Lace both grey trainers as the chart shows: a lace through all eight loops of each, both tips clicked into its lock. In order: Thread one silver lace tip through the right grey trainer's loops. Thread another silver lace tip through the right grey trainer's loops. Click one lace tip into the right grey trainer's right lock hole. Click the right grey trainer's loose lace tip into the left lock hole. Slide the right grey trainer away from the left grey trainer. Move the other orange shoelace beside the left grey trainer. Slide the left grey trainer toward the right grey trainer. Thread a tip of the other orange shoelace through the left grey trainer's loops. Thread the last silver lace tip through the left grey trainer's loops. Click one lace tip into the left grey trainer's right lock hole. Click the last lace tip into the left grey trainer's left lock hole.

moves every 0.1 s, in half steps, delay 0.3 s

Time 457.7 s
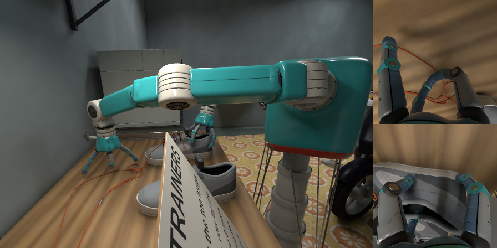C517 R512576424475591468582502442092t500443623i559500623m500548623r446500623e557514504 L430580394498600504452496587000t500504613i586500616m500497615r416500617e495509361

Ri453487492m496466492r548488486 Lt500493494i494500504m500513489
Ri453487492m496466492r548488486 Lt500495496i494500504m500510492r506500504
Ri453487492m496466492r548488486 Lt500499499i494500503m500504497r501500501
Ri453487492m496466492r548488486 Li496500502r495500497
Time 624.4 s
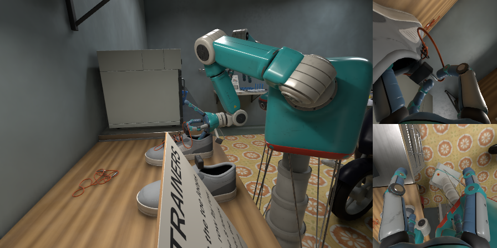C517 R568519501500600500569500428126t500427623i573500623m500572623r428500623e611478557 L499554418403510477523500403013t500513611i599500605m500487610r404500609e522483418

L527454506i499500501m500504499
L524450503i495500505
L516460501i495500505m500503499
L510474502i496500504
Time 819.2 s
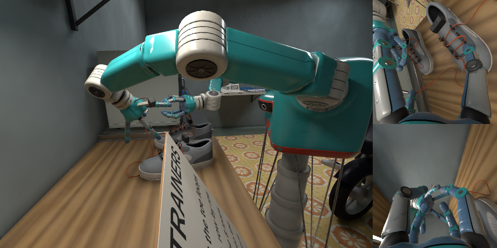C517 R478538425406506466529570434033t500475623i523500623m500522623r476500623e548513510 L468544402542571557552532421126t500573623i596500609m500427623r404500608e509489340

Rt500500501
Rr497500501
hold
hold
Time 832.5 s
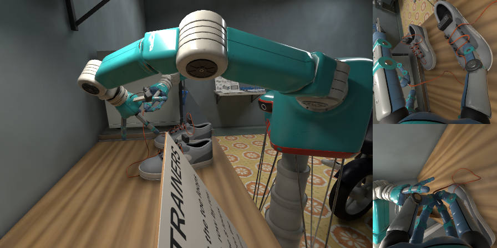C517 R461538422458553426580560498000t500495620i509500624m500506622r496500622e549491490 L465540399541570559556532423126t500573623i596500609m500428624r404500608e509490341

hold
hold
hold
hold
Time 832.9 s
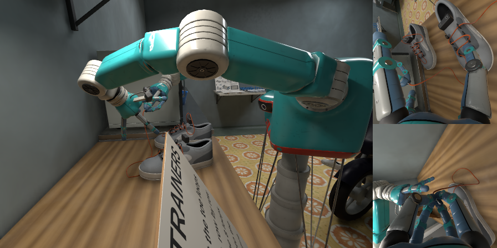C517 R462538422458553426580560498000t500495620i509500624m500506622r496500622e549491490 L465540400541569559556532424126t500573623i596500609m500427623r404500608e509490340

hold
hold
hold
hold
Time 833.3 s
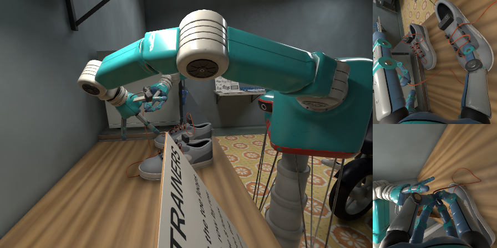C517 R462538422459553426580560498000t500495620i509500624m500506622r496500622e549491490 L465540400541569560556532424126t500573623i596500609m500427623r404500608e509490340

hold
hold
hold
hold
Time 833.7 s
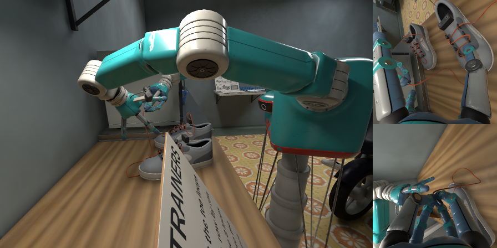C517 R462538422459553426580560498000t500495620i509500624m500506622r496500622e549491490 L465540400541569560556532424126t500573623i596500609m500427623r404500608e509490340

hold
hold
hold
hold
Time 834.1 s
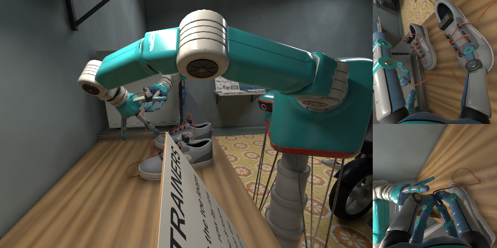C517 R462538422459553426580560498000t500495620i509500624m500506622r496500622e549491490 L465540400541569559556532424126t500573623i596500609m500427623r404500608e509490340

hold
hold
hold
hold
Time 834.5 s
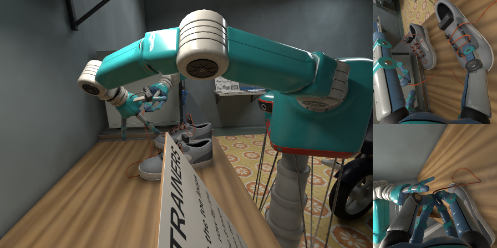C517 R462538422459553426580560498000t500495620i509500624m500506622r496500622e549491490 L465540400541569559556532424126t500573623i596500609m500427623r404500608e509490340

hold
R503496499500498500500e497512509
Re496520518
Re497522520
Re496520516
Re497520514 L503496499
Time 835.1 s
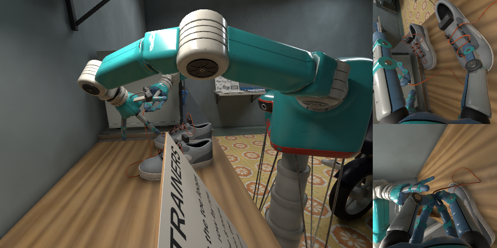C517 R462538422459553426580560499000t500495620i509500624m500506622r496500622e548493491 L465540400541569560556532424126t500573623i596500609m500427623r404500608e509490340

Re495524513
R503498499e497528514
Re498526512
Re497528509
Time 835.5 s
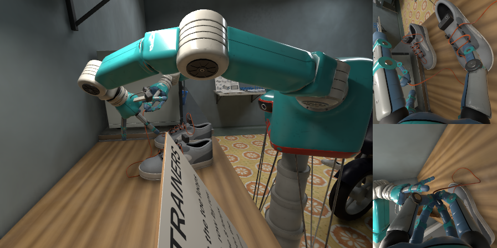C517 R462538422459553426580560499000t500495620i509500624m500506622r496500622e547498494 L465540400541569559556532424126t500573623i596500609m500427623r404500608e509490340

Re497526508
Re497530508
Re498532506 Le498504499
Re499532502
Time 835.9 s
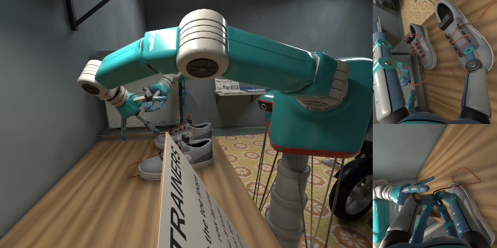C517 R462538422459553426580560499000t500495620i509500624m500506622r496500622e547503497 L465540400541569560556532424126t500573623i596500609m500427623r404500608e509490340

R503496499e500532500
Re501534498
R499498502500502500500e499530496 L501496498
R493498508502504501500 L498490495
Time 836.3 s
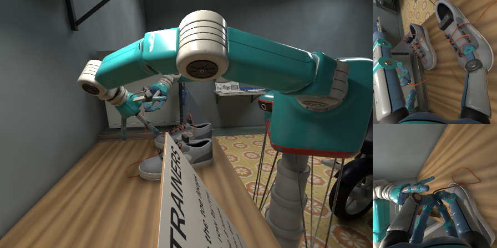C517 R462538422459553426580560499000t500495620i509500624m500506622r496500622e547510497 L465540400541569559556532424126t500573623i596500609m500427623r404500608e509490340

R485502518504510501500 L496484488497500503500
R474504531506516500500 L494480481490504509500
R465506543509522499500 L496480477484508515500
R460508547511524500500 L502484477477514523500
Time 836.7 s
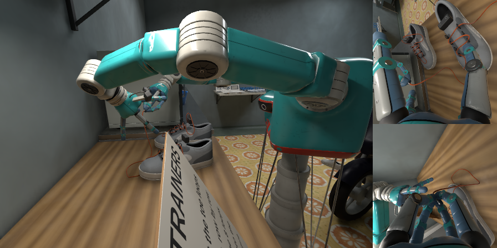C517 R460538424456554428580560496000t500495620i509500624m500506622r496500622e547513497 L464539398540570559556532424126t500573623i596500609m500427623r404500608e509490340

R460512547513526500500 L506490479470518530500
R469520540513526500500 L507492479468518531500
R477530534513524500500 L507492479465518532500
R485542529513522498500 L509494480465518532500e524446504
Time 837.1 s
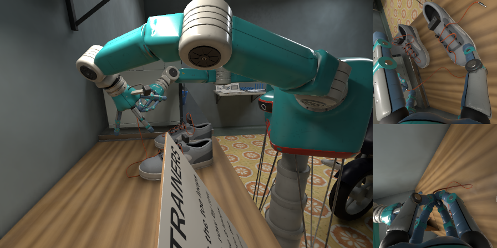C517 R452541433447559439579560488000t500495620i509500624m500506622r496500622e547511496 L463537394534582546546528416126t500573623i596500609m500427623r404500608e510485340

R492548523513522498500 L509494480467518533500e524448504
R498550516513522498500 L509494482468518531500e523458502
R503550510511520498500 L509496482472516526500
R511546493510516497500 L507496488481512518500
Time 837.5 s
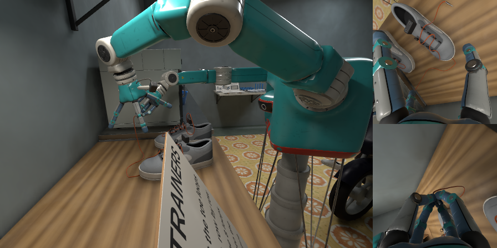C517 R447550441437565457577561480000t500495620i509500624m500506622r496500622e546511493 L464537389514598517527512405126t500573623i596500609m500427623r404500608e516472340

R518542479507514498500 L503496492488506510500
R525538466504510499500 L501496496494502504500
R529536461502508501500 L503498499
R529534460500508500500
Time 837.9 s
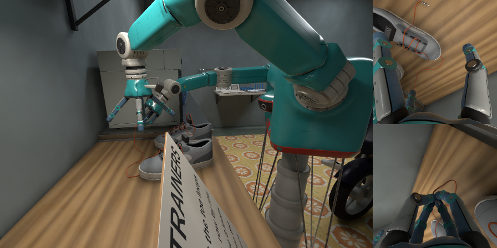C517 R448560442434569469575561475000t500495620i509500624m500506622r496500622e547513492 L465537386501600501518501402126t500573623i596500609m500427623r404500608e519467340

R531534460500508500500
R531536460502506501500
R529534461502506501500
R527534467e502522482
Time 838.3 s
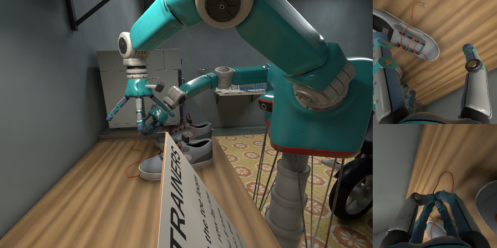C517 R453568434432569475573562471000t500495620i509500624m500506622r496500622e547513489 L465537385500600500517500402126t500573623i596500609m500427623r404500608e519467341

R527532472501504498500e504530489
R525530477e506532496
R522526480e505534498
R519524483e506536500
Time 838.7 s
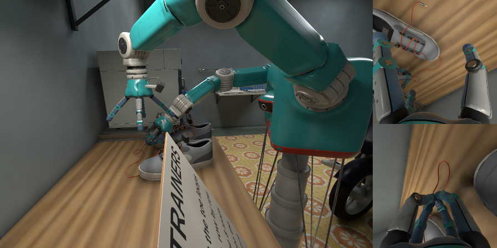C517 R460577425431569478572562469000t500495620i509500624m500506622r496500622e547518484 L465537385500600500517500402126t500573623i596500609m500427623r404500608e519467341

R516520485e505532498
R512514490e506522500
R508508495e504516501
hold
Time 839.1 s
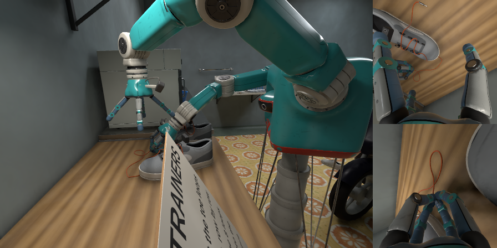C517 R464583422431569478572562469000t500495620i509500624m500506622r496500622e548525484 L465537385500600500517500402126t500573623i596500609m500427623r404500608e519467341

hold
hold
Rt500515490i473500480m500475481r524500481
Rt500503499i495500498m500495498r505500498
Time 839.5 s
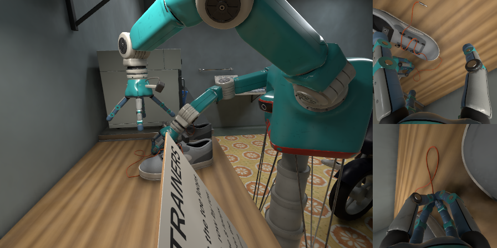C517 R465584421431569478572562469000t500495620i509500624m500506622r496500622e549527484 L465537385500600500517500402126t500573623i596500609m500427623r404500608e519467341

Rt500499500i501500500m500501500r499500500
R503498499t500498499i502500499m500502499r498500499
Rt500497499i503500499m500502499r498500499
Rt500496500i505500499m500507500r493500500
Rt500496501m500507500r493500500
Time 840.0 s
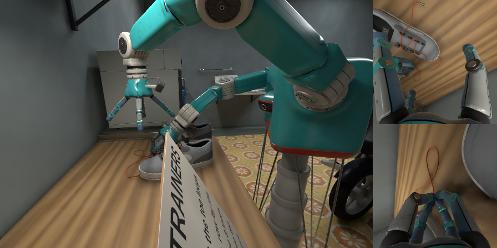C517 R465584421431569478572562469003t500492621i512500625m500508623r493500623e549527484 L465537385500600500517500402126t500573623i596500609m500427623r404500608e519467341

Rt500496501i502500499
Rt500497501
Rt500498501
Rr499500500
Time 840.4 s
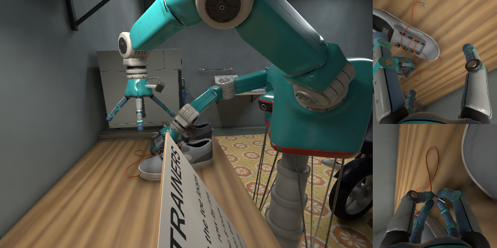C517 R465584421431569478572562469012t500488622i516500623m500514623r488500623e549527484 L465537385500600500517500402126t500573623i596500609m500427623r404500608e519467341

Rt500499501
R502494501
R506490502
R514484503
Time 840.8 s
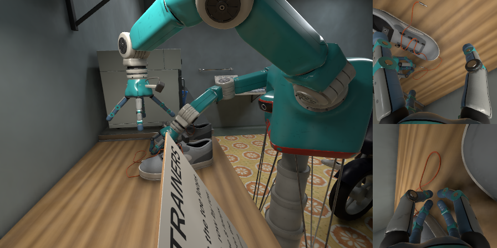C517 R465584421431569478572562469017t500485623i515500623m500515623r486500623e549527484 L465537385500600500517500402126t500573623i596500609m500427623r404500608e519467341

R521476506
R527466508
R527454508
R527440508
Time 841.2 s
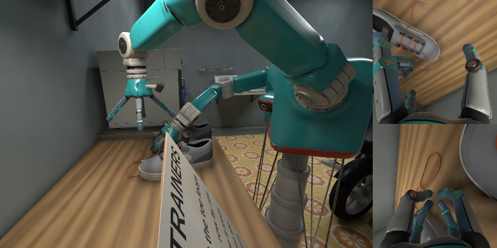C517 R467581422431569479572562469017t500485623i515500623m500515623r485500623e548525487 L465537385500600500517500402126t500573623i596500609m500427623r404500608e519467341

R525424507
R523414506
R523412506e499440525
R528416504499500496500t500493500i507500500m500507500r492500500
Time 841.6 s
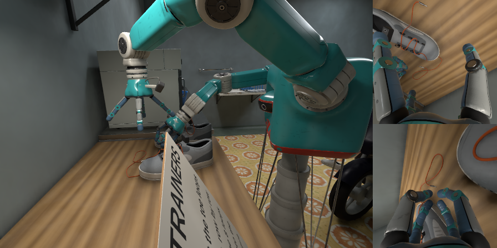C517 R472572423431569478572562469017t500485623i515500623m500515623r485500623e547520493 L465537385500600500517500402126t500573623i596500609m500427623r404500608e519467341

R542422502495500485500t500484500i515500500m500515500r484500500
R559434500489502471500t500478500i523500501m500523501r477500501
R579446499486504457500t500475500i527500501m500527501r473500501
R595456496483506447500t500474500i528500500m500528500r472500500
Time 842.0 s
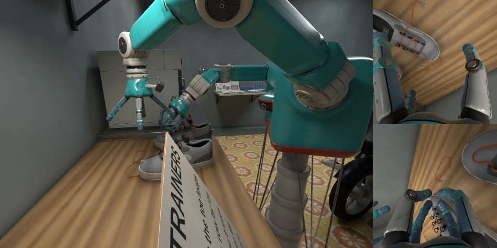C517 R477554424433571478573560468024t500481623i518500623m500518623r482500623e547508499 L465537385500600500517500402126t500573623i596500609m500427623r404500608e519466341

R598464495480506444500t500473499i528500499m500528499r472500499
R586478493481504446500t500473499i528500499m500528499r472500499
R560504486485502459500
R537524479491502471500
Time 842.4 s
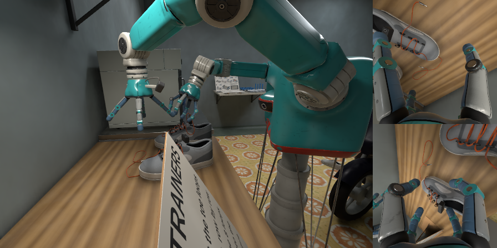C517 R498543424462587469588524459095t500445624i553500624m500553624r447500624e548501506 L465537385500600500517500402126t500573623i596500609m500427623r404500608e519466341

R515530482
R502526488
hold
R501502498500500500500
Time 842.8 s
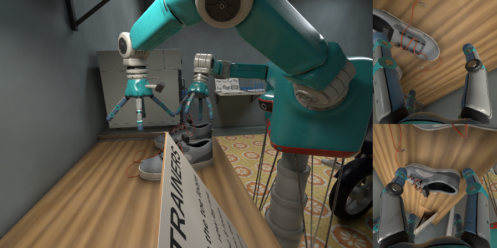C517 R507546420481591463590502457126t500427623i573500623m500573623r427500623e548505505 L465537385500600500517500402126t500573623i596500609m500427623r404500608e519466341

hold
hold
hold
hold
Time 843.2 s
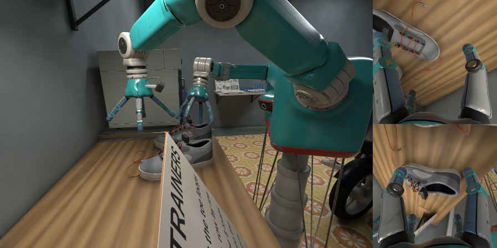C517 R507548420481591463590501457126t500427623i573500623m500573623r427500623e547506504 L465537385500600500517500402126t500573623i596500609m500427623r404500608e519466341

hold
hold
hold
hold
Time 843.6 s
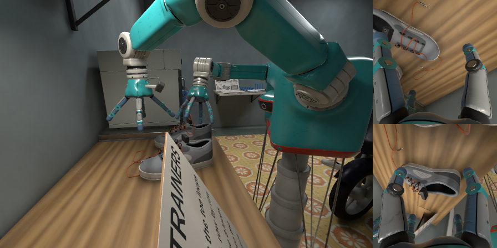C517 R507548420481591463590502457126t500427623i573500623m500573623r427500623e547506504 L465537385500600500517500402126t500573623i596500609m500427623r404500608e519466341

hold
hold
hold
R503498499
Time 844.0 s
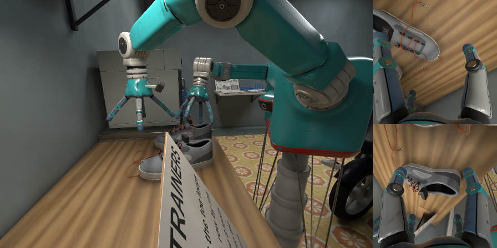C517 R507548420481591463590502457126t500427623i573500623m500573623r427500623e547506504 L465537385500600500517500402126t500573623i596500609m500427623r404500608e519466341

R511506493
R524520485t500505500i495500500m500496500r505500500
R535540474t500506500m500495500
R536556466t500505500i495500500m500495500r505500500
